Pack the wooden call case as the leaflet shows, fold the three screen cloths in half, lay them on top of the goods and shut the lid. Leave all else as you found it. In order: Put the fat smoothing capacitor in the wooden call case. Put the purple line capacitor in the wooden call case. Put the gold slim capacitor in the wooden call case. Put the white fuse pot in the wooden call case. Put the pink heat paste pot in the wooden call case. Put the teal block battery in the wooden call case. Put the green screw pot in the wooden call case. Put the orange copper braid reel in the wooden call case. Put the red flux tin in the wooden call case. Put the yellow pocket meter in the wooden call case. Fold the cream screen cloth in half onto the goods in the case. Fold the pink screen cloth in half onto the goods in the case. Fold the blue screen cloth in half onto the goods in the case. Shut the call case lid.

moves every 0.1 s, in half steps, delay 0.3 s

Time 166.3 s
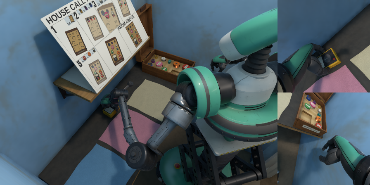C549 R613698462512599508444500583011t515528625i515566626m506543574r490540566l479539560e673700394 L454720413502600498581498441057t515488624i524416626m506416625r490460564l479461557e497669317

L500498500
L503486500r500499497l500500498
L507472497
L516458499500504500500
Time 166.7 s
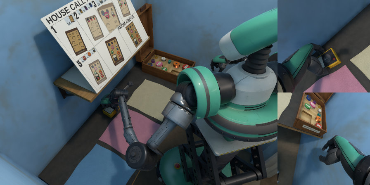C549 R613698462512599508444500583011t515528625i515566626m506543574r490540566l479539560e673700394 L454720413502600498581498441057t515488624i524417625m507417625r490460560l479460554e497669317

L528452506500508500500r499499499l500499499e494486495
L551462525498514499500e484486505
L570480543498522499500e475488517
L580492553498528499500r500499499l500499499
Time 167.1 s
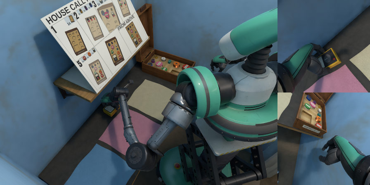C549 R613698462512599508444500583011t515528625i515566626m506543574r490540566l479539560e673700394 L455715412502600498580498441057t515488624i524417625m507417625r490459557l479460552e497668316

L584496554497528500500
L584494554497528500500
L583494553498528499500
L583494553497530498500e456474554
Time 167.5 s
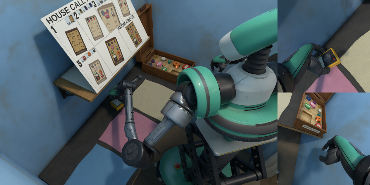C549 R613698462512599508444500583011t515528625i515566626m506543574r490540566l479539560e672700394 L468710420502600497571497430057t515488624i524417625m507417625r490458557l478459551e493666318

L584492551497530498500e453466562
L584484548498532499500e455460566
L583478545498534499500e461462568
L581472541498534499500e471472568
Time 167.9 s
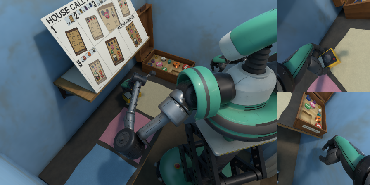C549 R613698462512599508444500583011t515528625i515566626m506543574r490540566l479539560e673700394 L486710431501600494555495417057t515488624i524417625m507417625r490458556l478459551e485662328

L579470540498534496500e487504565
L579470540498536496500e504540562
L579470540497536498500
L581470539498536499500
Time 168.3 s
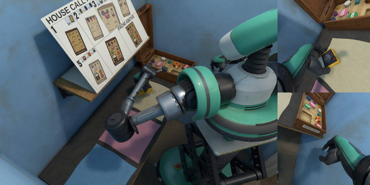C549 R613698462512599508444500583011t515528625i515566626m506543574r490540566l479539560e673699393 L501707439499600492537493407057t515488624i524417625m507417625r490458556l478459551e476654342

L581470539498536499500
L579472540497534498500
L579474545497534498500
L578482552498534499500
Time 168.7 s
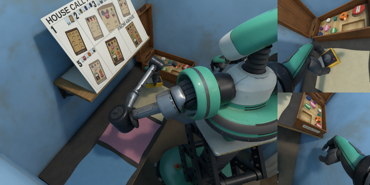C549 R613698462512599508444500583011t515528625i515566626m506543574r490540566l479539560e673700394 L519700448498599490510490401057t515488624i524417625m507417625r490458556l478459551e479664357

L578490559498534499500
L576496562498532499500
L575498564498532499500
L573500563498532499500
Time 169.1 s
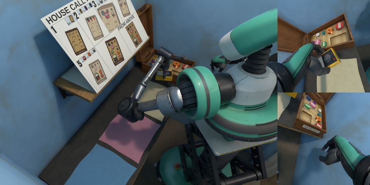C549 R613698462512599508444500583011t515528625i515566626m506543574r490540566l479539560e673700394 L535695457496599488485488402057t515488624i524417625m507417625r490458556l478459551e486673375

L571504562498530499500
L559526548498524499500
L542548531500516497500
L521558512
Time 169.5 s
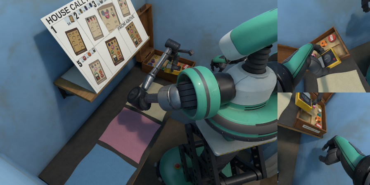C549 R613698462512599508444500583011t515528625i515566626m506543574r490540566l479539560e673700394 L551695471493599487462485409057t515488624i524417625m507417625r490458556l478459551e497675393

L506554499501502498500
L501540496
L500526497
hold
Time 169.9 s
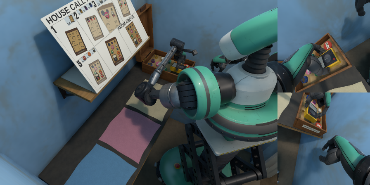C549 R613698462512599508444500583011t515528625i515566626m506543574r490540566l479539560e673700394 L560703478492599487451484414057t515488624i524417625m507417625r490458556l478459551e504677399

hold
hold
L498500499
L498502499
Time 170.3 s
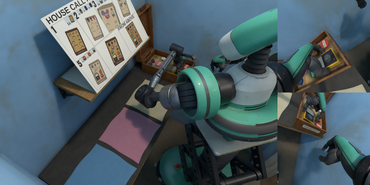C549 R613698462512599508444500583011t515528625i515566626m506543574r490540566l479539560e673700394 L560709478492599487450485415057t515488624i524417625m507417625r490458556l478459551e504679397

L497504498
L498508499
L498508499
L500508500
L500508500
